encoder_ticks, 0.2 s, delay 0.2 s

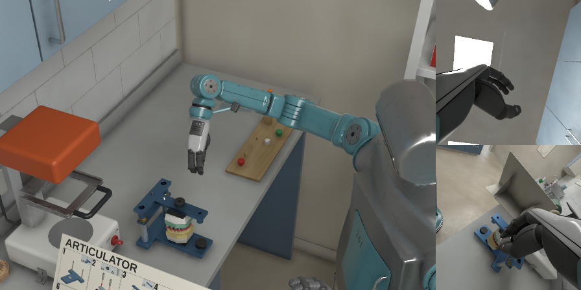R joints 36 66 -6 90 98 -93 -49, 430 -428 1111, 0 1 -100, 49 87 1, 5, tips 16 37 124, 25 60 126, 6 55 124. L joints 0 8 -1 138 6 25 -5, 384 216 1344, 85 -7 52, 53 9 -84, 36, tips 15 -21 124, 24 -72 126, 6 -72 125. Torso joints 387. Base. Camera 638 850 2207, -16 -77 -62, -98 20 0
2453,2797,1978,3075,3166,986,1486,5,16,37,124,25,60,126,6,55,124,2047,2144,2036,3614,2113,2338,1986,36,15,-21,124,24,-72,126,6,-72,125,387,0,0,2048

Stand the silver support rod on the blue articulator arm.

2634,2675,1851,2984,3121,891,1393,0,20,48,120,22,48,122,6,55,124,2047,2144,2036,3616,2113,2337,1986,36,15,-21,124,24,-72,126,6,-72,125,387,0,0,2048
